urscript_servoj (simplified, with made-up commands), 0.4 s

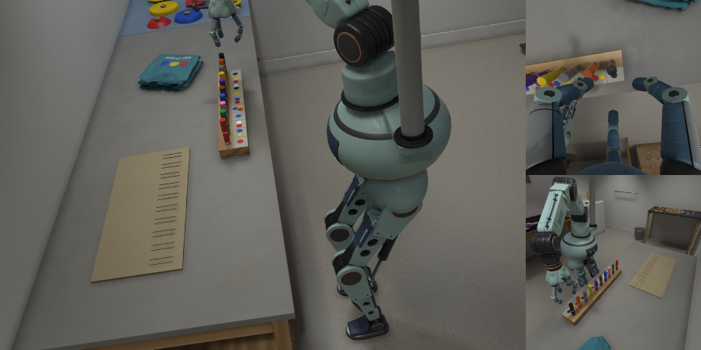R joints 55 48 67 10 58 67, 371 -523 963, 8 -1 -100, -61 -79 -4, 64, tips 0 -40 146, 34 20 147, -34 20 147. Torso joints 300. Base. Camera 226 1161 1720, 4 -77 -64, -99 5 -13
servoj([0.9656, 0.8438, 1.1773, 0.1721, 1.0143, 1.1766])
rq_move(141)
set_thumb([0.000, -0.040, 0.146])
set_index([0.034, 0.020, 0.147])
set_middle([-0.034, 0.020, 0.147])
set_torso([0.300])
set_base([0.000, 0.000, 0.0000])

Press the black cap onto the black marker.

servoj([1.0260, 0.7552, 1.2680, 0.1769, 1.0249, 1.1151])
rq_move(137)
set_thumb([0.000, -0.041, 0.146])
set_index([0.035, 0.020, 0.146])
set_middle([-0.036, 0.021, 0.146])
set_base([0.000, 0.000, 0.0001])
